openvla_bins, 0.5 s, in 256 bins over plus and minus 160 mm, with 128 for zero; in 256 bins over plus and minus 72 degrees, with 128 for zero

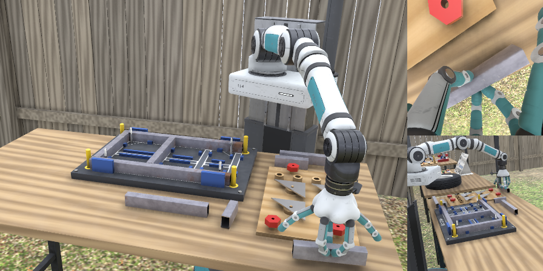R 295 259 939, -2 93 35, -16 35 -92, 21, tips 0 -18 146, 112 -36 130, 9 17 145, -9 17 145, -111 -36 130. Base. Camera 597, 2 -94 -35

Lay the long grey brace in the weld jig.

77 76 167 128 128 128 11 128 128 128 128 128 128 128 128 128 128 128 128 128 128 128 128 128 128
